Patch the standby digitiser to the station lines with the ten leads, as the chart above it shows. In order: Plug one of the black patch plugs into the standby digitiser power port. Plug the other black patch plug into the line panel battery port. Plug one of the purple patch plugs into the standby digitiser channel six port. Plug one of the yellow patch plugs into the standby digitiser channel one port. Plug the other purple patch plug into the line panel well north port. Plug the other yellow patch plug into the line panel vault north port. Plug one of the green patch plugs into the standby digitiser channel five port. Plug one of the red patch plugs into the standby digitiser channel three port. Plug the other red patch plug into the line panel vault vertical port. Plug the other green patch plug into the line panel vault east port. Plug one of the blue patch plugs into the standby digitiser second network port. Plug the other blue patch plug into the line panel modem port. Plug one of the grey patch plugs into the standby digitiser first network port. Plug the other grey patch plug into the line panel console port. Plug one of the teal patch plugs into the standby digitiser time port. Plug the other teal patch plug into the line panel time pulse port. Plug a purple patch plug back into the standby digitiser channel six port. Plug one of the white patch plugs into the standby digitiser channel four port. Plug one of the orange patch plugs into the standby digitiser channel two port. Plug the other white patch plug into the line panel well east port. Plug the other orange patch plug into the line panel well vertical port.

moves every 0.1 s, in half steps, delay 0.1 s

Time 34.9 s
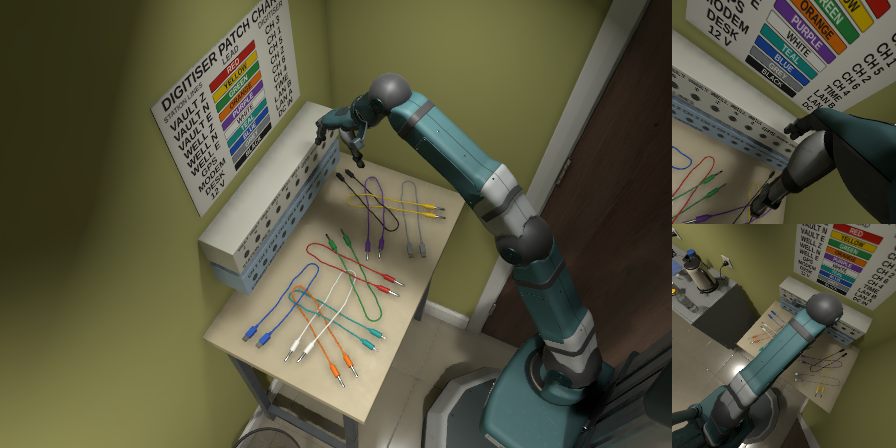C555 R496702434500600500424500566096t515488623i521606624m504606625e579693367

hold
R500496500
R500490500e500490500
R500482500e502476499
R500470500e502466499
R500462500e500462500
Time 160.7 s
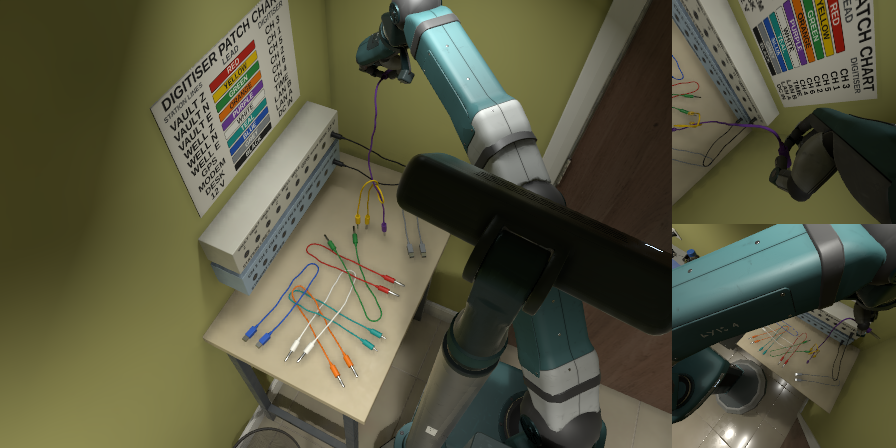C555 R522663447538587531414521547002t518535606i518557608m507545562e559638343

hold
R502500501
R508502502
R515508506500502500500
R525516508500504500500
R531526508500504500500
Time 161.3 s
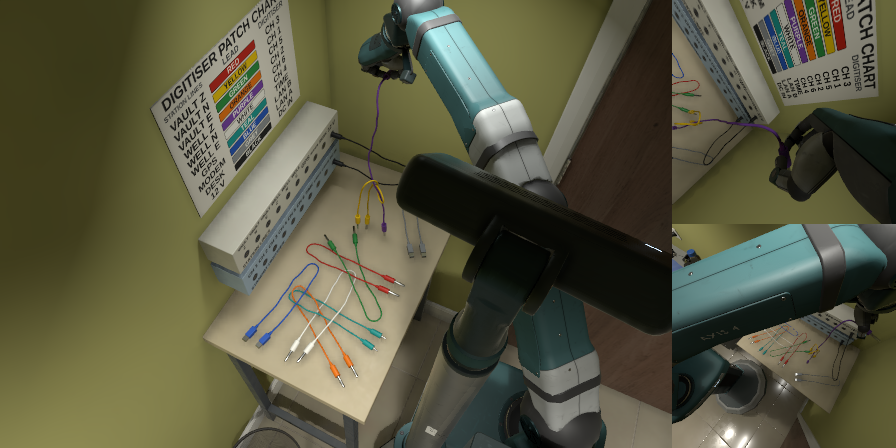C555 R523664448539587531414522547002t518535606i518557608m507545562e560638343

R527536499
R521542489501500498500
R518548480
R513550474501498498500
R509552471501496498500
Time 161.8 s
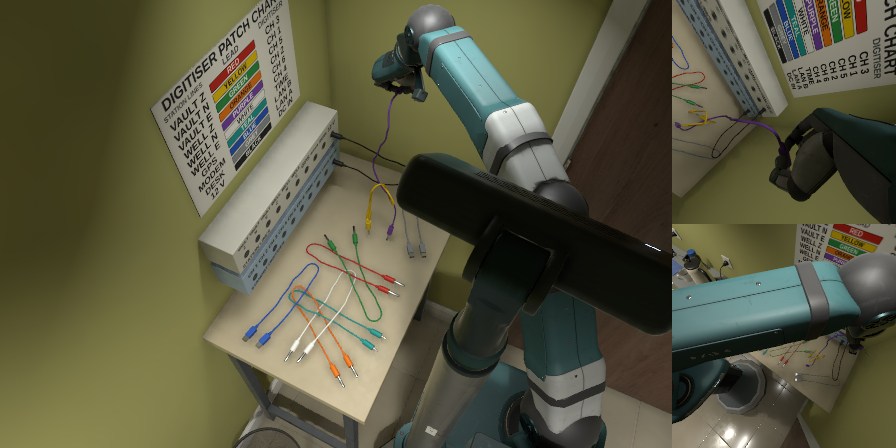C555 R530675447540586530416522549002t518535606i518557608m507545562e564633337

R507554467501494498500
R506556462501494496500t501513494i504484489
R506556460501492496500t501509497i503488492
R507556456501492496500t500506498i502490493
R508558454501492496500t500507497
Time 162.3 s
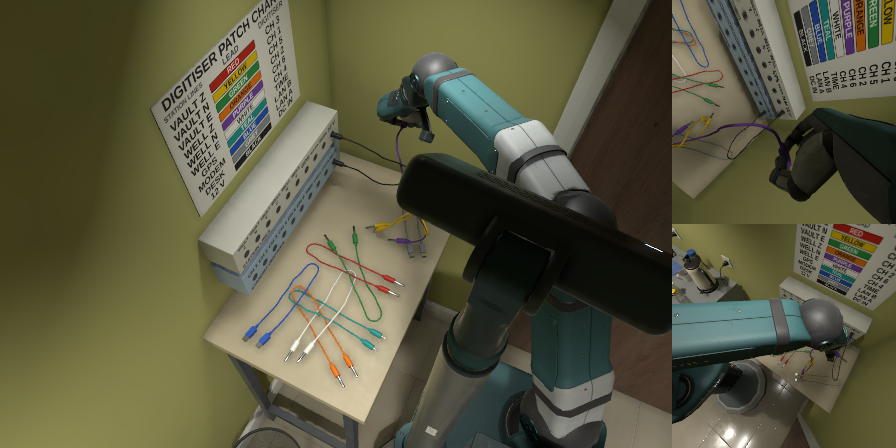C555 R533690438541585534414524544002t518534606i518557608m507545562e567628327

R506558452502488494500t501509496i503489492
R505562450502486492500t501511495i503488491
R502566451503482490500t501513494i502486490
R497570454503478488500t502514494
R492576461506470485500t503513494i502487491
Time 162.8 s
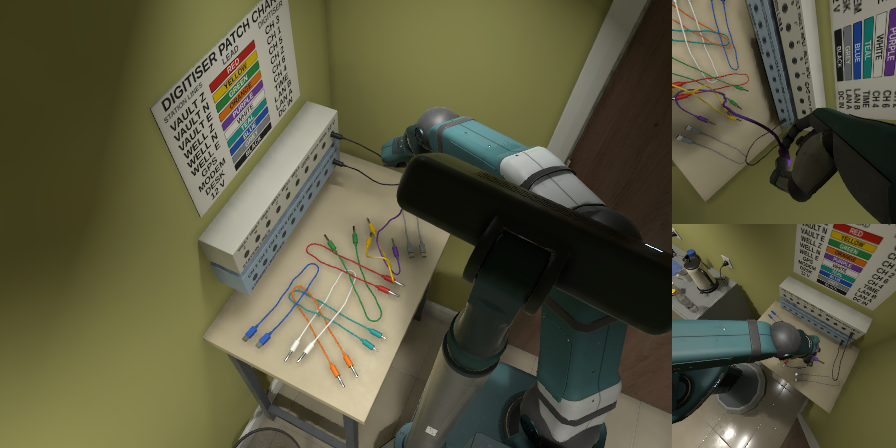C555 R534707425542581541410529534002t517534606i520557607m507545562e569624319

R484580467507464481500t502508497i502490494
R472582474508454477500t502506498i502492495
R461584484511446472500
R448580495514438469500t501508497i500491494
R435576502515432465500t501510496i500489493
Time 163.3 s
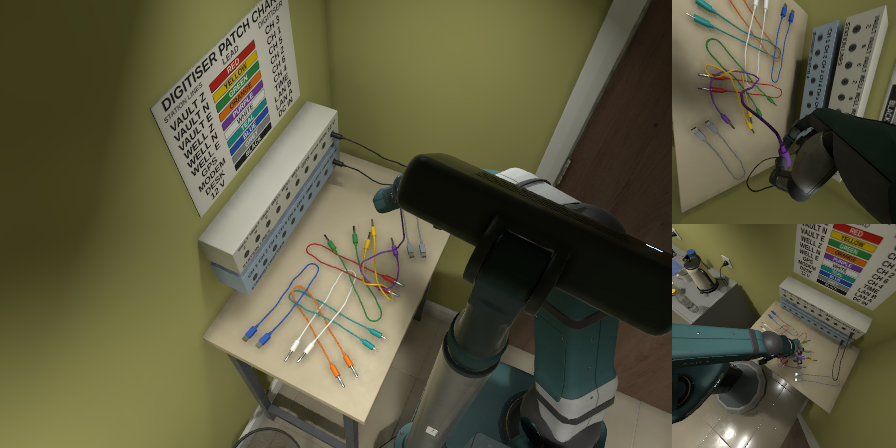C555 R529729418537569563411546502002t517534607i521557607m507545562e565626323

R428570508517428465500t502511495i501488492
R422566513520426464500t502513494i503487491
R419560516521428466500t502515493i503485490
R421554519518434470500t502516492i503484489
R422548523518442472500
